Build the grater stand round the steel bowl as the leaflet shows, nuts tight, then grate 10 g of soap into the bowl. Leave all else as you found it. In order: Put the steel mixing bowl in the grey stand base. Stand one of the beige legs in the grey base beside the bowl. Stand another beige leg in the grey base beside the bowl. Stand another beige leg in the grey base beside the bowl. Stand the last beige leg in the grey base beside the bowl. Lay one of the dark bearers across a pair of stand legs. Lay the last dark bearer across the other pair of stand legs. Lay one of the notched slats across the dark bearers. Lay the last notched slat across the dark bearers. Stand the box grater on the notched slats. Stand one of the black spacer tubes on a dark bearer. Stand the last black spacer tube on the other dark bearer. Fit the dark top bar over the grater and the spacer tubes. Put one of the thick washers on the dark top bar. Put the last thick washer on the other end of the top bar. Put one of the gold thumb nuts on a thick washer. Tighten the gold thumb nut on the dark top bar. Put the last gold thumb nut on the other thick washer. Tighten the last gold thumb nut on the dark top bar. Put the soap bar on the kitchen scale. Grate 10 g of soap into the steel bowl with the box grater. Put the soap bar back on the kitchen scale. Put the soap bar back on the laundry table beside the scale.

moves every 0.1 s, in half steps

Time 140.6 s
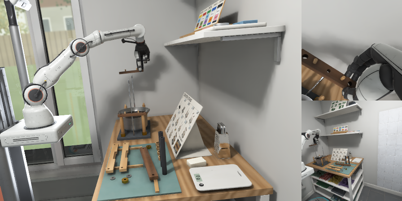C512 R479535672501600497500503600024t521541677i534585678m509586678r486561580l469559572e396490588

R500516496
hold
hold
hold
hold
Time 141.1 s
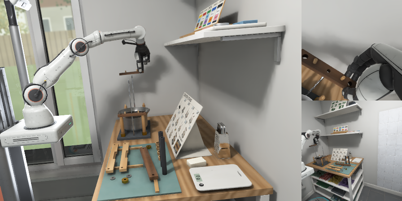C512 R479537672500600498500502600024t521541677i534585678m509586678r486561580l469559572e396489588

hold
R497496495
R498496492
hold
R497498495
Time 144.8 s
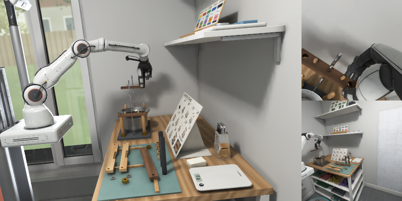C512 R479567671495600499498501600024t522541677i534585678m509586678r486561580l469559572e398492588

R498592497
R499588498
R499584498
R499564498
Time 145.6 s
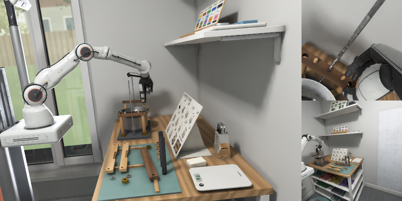C512 R479593671495600499498501600024t522541677i534585678m509586678r486561580l469559572e402497590

hold
hold
hold
R499498498499498498500
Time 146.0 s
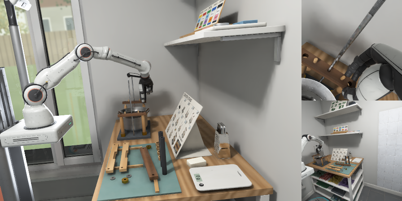C512 R479593671496600499498501600024t522541677i534585678m509586678r486561580l469559572e402497590

R499500498
R498502497499500498500
R498504497
R499508498501500497500
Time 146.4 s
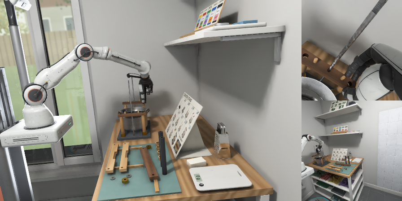C512 R479594671497600498498502600024t522541677i534585678m509586678r486561580l469559572e401497590

R499514498
R499516498
R499516498
R499510498
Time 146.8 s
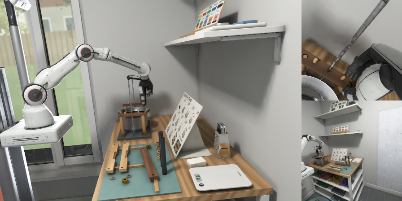C512 R479597671497600499498501600024t522541677i534585678m509586677r486561580l469559572e402497590

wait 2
Rt502520495i498490498m499492497
Rt501500500i500499500m500499500
Rt500499500i500501500m500501500
R498504497t500499500i500502500m500502500
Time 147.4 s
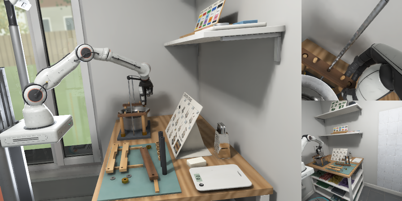C512 R479598671498600499498501600028t522538677i535587679m509587678r486561580l469559572e402498590

Rt499499500i500502500m500502500
Rt500498500i500502500m500503500
Rt499493499i500510499m500509500r500497504l501498505
Rt499494499i499511499m500510500r500496505l500498505
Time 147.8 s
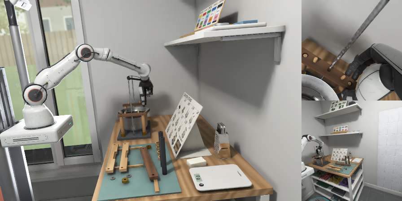C512 R479598671498600499498501600039t522533677i534594678m509594678r486559582l469557575e402498590

Rt500499500i499508500r500498508l501498508
Rt500502500r500499505l501499506
Rl501499506
Ri500499500r500500503l500500503
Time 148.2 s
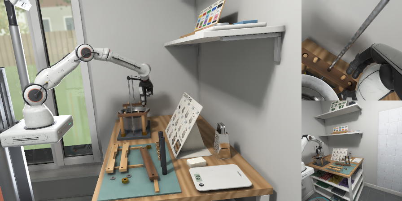C512 R479598671498600499498501600044t522534676i534599679m509599678r486557589l470556583e402498590

R499496498r500500503l500500502
Rr500500503l501500501
R498492497r500500503
R496484497
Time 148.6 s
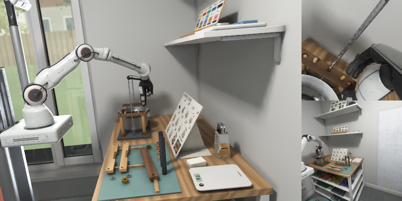C512 R479597671498600499498501600043t522534676i534598678m509599678r486557593l470556584e402497590

R496472497
R497460499
R499456498
R499464498
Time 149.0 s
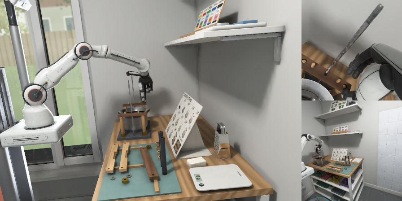C512 R479589671498600499498501600043t522534676i534598678m509599678r486557593l470556584e400495589

R498480497
hold
hold
hold
R501496493498504501500i500501499
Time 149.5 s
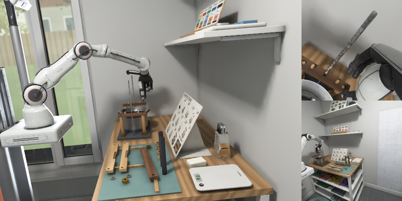C512 R479588670497600498498502600043t522534676i534598678m509599678r486557593l470556584e400494589

R501494486496510505500
R504490475494518506500
R508486466493526508500
R509484458490532510500
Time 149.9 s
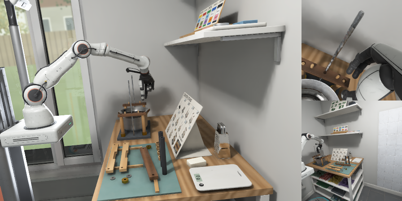C512 R480586666493600495511506599044t522534676i534599678m509599678r486557593l470556584e399492587

R507486455490534510500
R507486455490534510500
R506488453490534510500
R506490453490534510500
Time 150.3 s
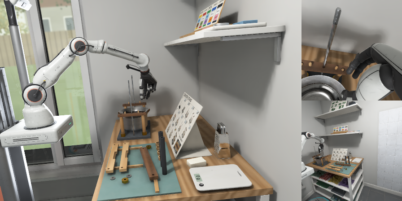C512 R482584655481598491539516591044t521534676i534599678m509599678r486557593l470556584e397488584

R506490453491534509500
R506492453491534509500
R503492452491534509500
R503494452491534508500
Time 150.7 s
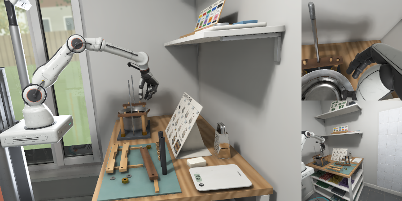C512 R483582645471595492560524576044t521534676i534599678m509599678r486557593l470556584e395484580

R502492451491534508500
R502494451491534508500
R502494451491534508500
R500496452491534508500
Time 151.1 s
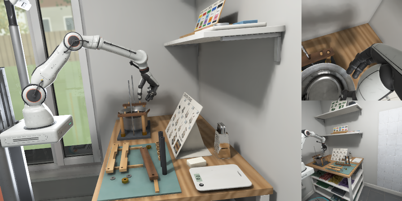C512 R483581634463593495576533556044t521534676i534599678m509599678r486557593l470556584e393481577

R499496450491534508500
R498496451492534507500
R499498448491536508500
R499498448492534507500
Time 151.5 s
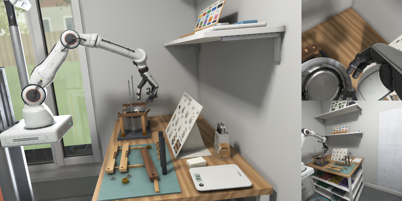C512 R483581624457590501586540532044t521534676i534599678m509599678r486557593l470556584e391478574

R497500449492534507500
R496498452492534507500
R495498450492536507500
R495500450491536505500
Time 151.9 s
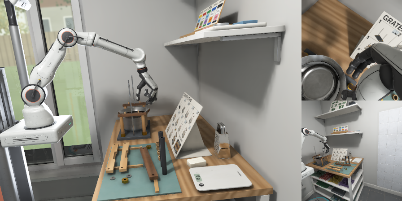C512 R482581614454589509589545505044t521534676i534599678m509599678r486557593l470556584e388476571

R493502451491534505500
R493502451491534505500
R491504450492534507500
R491504450492534507500
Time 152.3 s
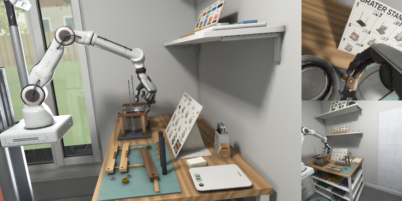C512 R480582604454587517585548479044t521534676i534599678m509599678r486557593l470556584e387474568

R489504451491534505500
R489506451491536505500
R487508452491536505500
R485512453491536505500
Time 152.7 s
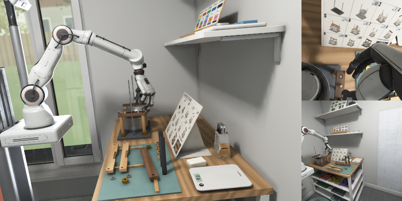C512 R478584594458587524574549454044t521534676i534599678m509599678r486557593l470556584e385473566

R484512454491536505500
R482512455491534505500
R482512455491534505500
R480514456491534508500
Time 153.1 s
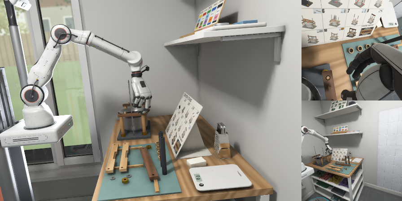C512 R475587586462587530559548435044t521534676i534599678m509599678r486557593l470556584e384472564

R480516456490536506500
R478518457491536505500
R478516457491534505500
R477516455490534506500
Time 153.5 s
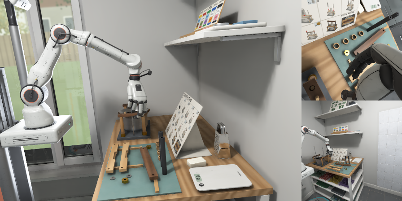C512 R471591576468588535534545417044t521534676i534599678m509599678r486557593l470556584e384472562

R476518456490534506500
R475518459491536505500
R475518459490536503500
R475516459490534503500
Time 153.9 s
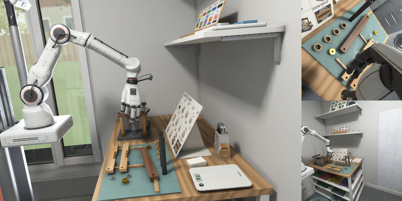C512 R466595567476590537509540409044t521534676i534599678m509599678r486557593l470556584e384472561

R476516461489534504500
R476518461489536504500
R476518461491536505500
R475518459490534503500
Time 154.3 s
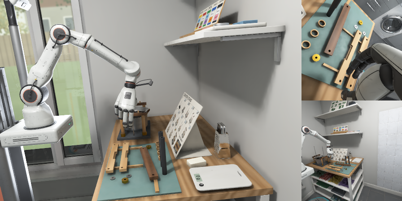C512 R462599558483592536482533407044t521534676i534599678m509599678r486557593l470556584e386472559

R474516462489534504500
R472516463489536504500
R475516464489536504500
R475518464490534503500
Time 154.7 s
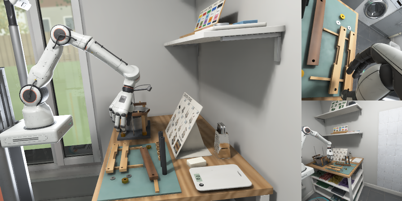C512 R457603550490594532457525413044t521534676i534599678m509599678r486557593l470556584e387473557

R475518464490534503500
R473516465489534504500
R474516466489536504500
R474516466489536504500
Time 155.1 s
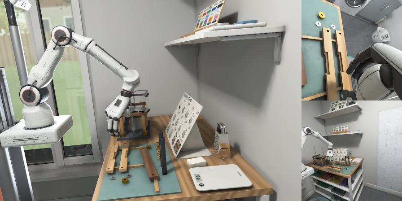C512 R452607543495596527437518424044t521534676i534599678m509599678r486557593l470556584e390475554

R474516466489534504500
R475516468488534502500
R476516470488536502500
R478516469489536504500
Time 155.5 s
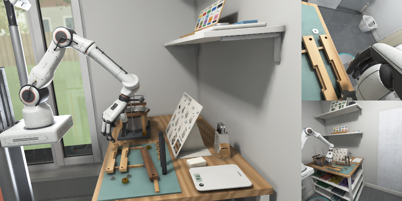C512 R447611535500598517417510446044t521534676i534599678m509599678r486557593l470556584e392477551

R478516469489534504500
R478514473488534502500
R478514473488536502500
R481516474489536504500
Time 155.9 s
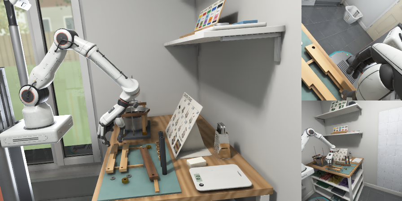C512 R443615528501600508405504469044t521534676i534599678m509599678r486557593l470556584e395479548

R482516476490534503500
R482514480489532501500
R486512483489530501500
R491516491494518501500
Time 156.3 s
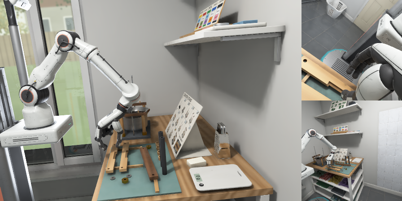C512 R440618524500600500400500492044t521534676i534599678m509599678r486557593l470556584e398482544

R495522496498506501500
R496514497
R497502499500500500500
hold
hold
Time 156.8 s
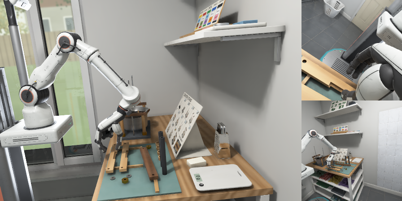C512 R439621524500600500400500493044t521534676i534599678m509599678r486557593l470556584e399484544

hold
hold
R498500501
hold
hold
R498498501
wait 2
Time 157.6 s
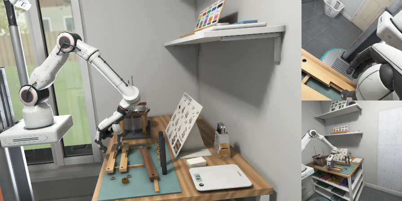C512 R439621524500600500400500493044t521534676i534599678m509599678r486557593l470556584e400484544

R497510499i500501500
R497522499t500506499i500498500m500497499r500500499l500500499
R497532499t500502500i500499500m500499500r500500501l500500501
R498536501t500504499m500498499r499500500l501500500
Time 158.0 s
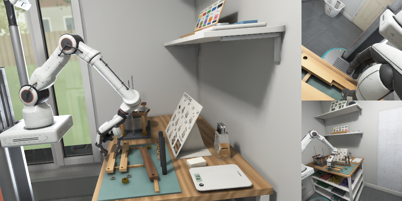C512 R439627524500600500400500493039t522537676i534598678m509597677r486557594l470556585e402486543

R498534501t501512497i499495499m500494498r500501497l500500497
R497524499t500499500i500501500m500500501r500500501l501500500
R497512499t500503500i500498500m500498500r500500499l500500499
Rt499492502i501501501m500503501r500500502l500500502
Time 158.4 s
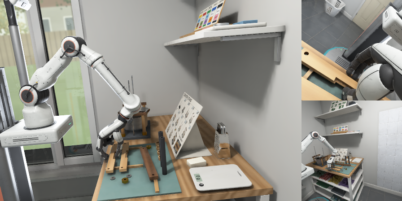C512 R439631524500600500400500493034t522541675i533597677m509595677r486557593l470556584e405489543

Ri500500501r500500501
Rt500499501i500499501m500499501
Rt500504500i500495500m500496500
Ri500494500m500495500
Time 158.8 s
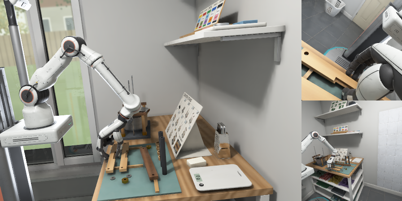C512 R439631524500600500400500493032t521540676i534594678m509593678r486557594l469556585e405489543

Rt500504500i500494500m500495500
Ri500494499m500496500
Rt500503500i500494499m500495500
Rt500498500i500498500m500495500
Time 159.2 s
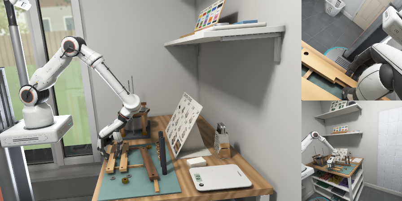C512 R439631524500600500400500493024t521542677i534588678m509588678r486557594l469556585e405489543

Rt499500500i500501500m500500499
Rt501514496i499495498m500496497r500500498l501500498
Rt503528491i498488496m499490495r500500496l501500496
Rt504535488i497484495m499485494r500500496
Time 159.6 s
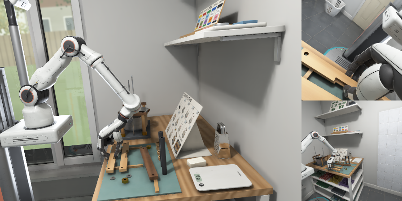C512 R439631524500600500400500493017t521548675i534586677m509586677r486557591l470556582e404489543

Rt503530490i497484495m499485494r500500496l501501496
Rt503529489i497483494m499484493r500500496l501501496
Rr500501496
Rr500501496l500501497
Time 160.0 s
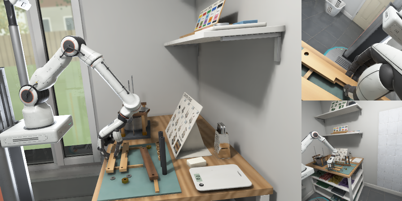C512 R439631524500600500400500493016t521549675i533586678m509586677r486558586l470557577e404489543

R497500499
R497488499r499501496l500501497
R498474501
R500460504500496500500r500501497l500501497
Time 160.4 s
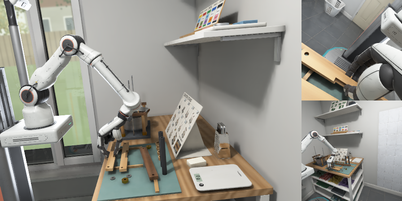C512 R439628524500600500400500493016t521548675i533586678m508586677r486558582l469558574e403488543

R504458507502488499500
R512462516503478501500r500502498l500501499
R518472524504468500500
R525476532503464498500
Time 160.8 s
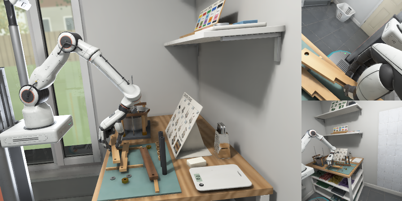C512 R442621528500600502403501477016t521548675i533586678m508586677r486560580l469559572e400483547

R525476532503464498500
R527474533503464498500
R528474535506464499500
R528476537506464499500
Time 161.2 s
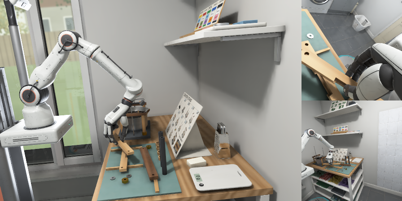C512 R449615536500600507414503449016t521548675i533586678m508586677r486560580l469559572e398481553

R529476539505464497500
R530474541505464497500
R531474540505464497500
R532476541503464498500
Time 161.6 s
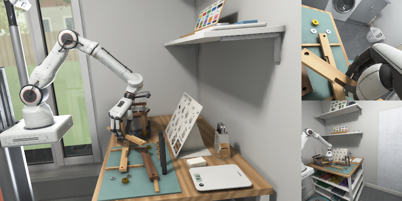C512 R456610545499599510432507427016t521548675i533586678m508586677r486560580l469559572e395479558

R531476542503464498500
R531474542505464497500
R531474542505464497500
R531476542506464499500
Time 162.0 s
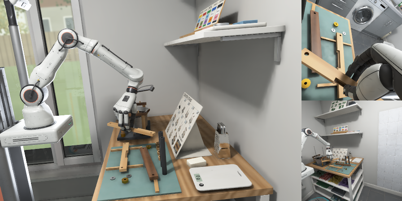C512 R464605555496599513454510412016t521548675i533586678m508586677r486560580l469559572e393478563

R532476541506464499500
R532474544505462497500
R530474545505462497500
R529474543505464497500
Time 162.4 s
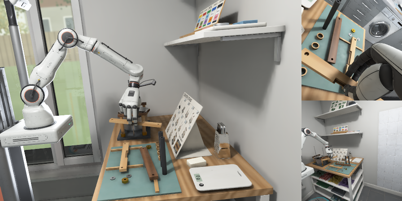C512 R471600565493599515482514403016t521548675i533586678m508586677r486560580l469559572e391477567

R529476543503464498500
R527476544503464498500t503528490i498482494r499501499
R526476547505464497500
R525476545505464497500
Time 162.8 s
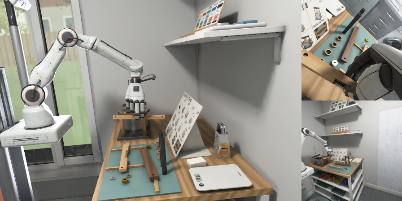C512 R477595575489598515509516402016t521548676i533585678m508585677r485561579l469559572e389476570

R524476546503464498500
R522476547503464498500
R520478548503464496500
R518478549503464496500
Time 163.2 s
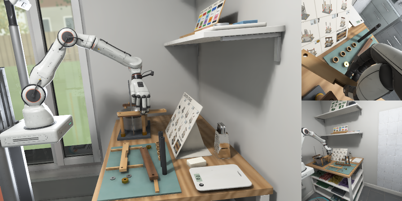C512 R482591585486598513536517408016t521547676i533585678m508585677r485561579l469559572e388476572

R517478550503464496500
R512480550504464495500
R507480549504464495500t503530489i497484494m499486494
R502482549503464496500
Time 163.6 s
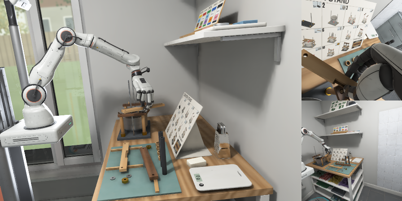C512 R485587597485598510560518422016t521548676i533585678m508585677r485561579l469559572e385475574

R501484550501464497500
R497486552502464495500
R494486551502464495500
R489488550502464495500
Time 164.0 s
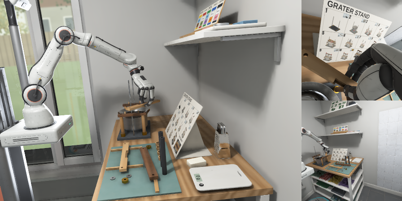C512 R485584607485599506577516439016t521548676i533585678m508585677r485561579l469559572e381473576

R487490551502464495500
R484492550502464495500
R482494549502464495500
R478496551502464495500
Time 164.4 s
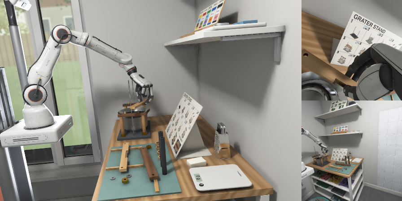C512 R482583620487599501593512466016t521548676i533585678m508585677r485561579l469559572e377471577

R474496551502464495500
R470498549503464494500
R467498548504466495500
R466500542504468495500
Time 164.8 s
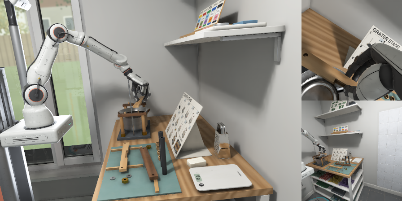C512 R476583631491600499599509492016t521548676i533585678m508585677r485561579l469559572e373469577

R468504534503474496500
R480514518503486498500
R493522504
R498518497
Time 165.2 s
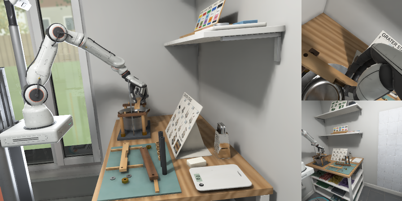C512 R473587635493600499600507502016t521548676i533585678m508585677r485561579l469559572e371468578

hold
R498496497500500500500
hold
hold
hold
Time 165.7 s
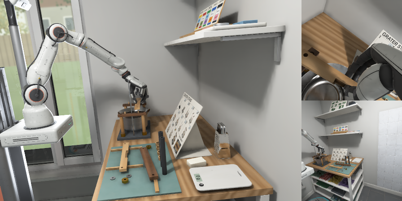C512 R473587635492600499600508502016t521548676i533585678m508585677r485561579l469559572e372468578

hold
hold
R498496497
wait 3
R499502498501500502500
R499506498500502504500
R502510499500502504500
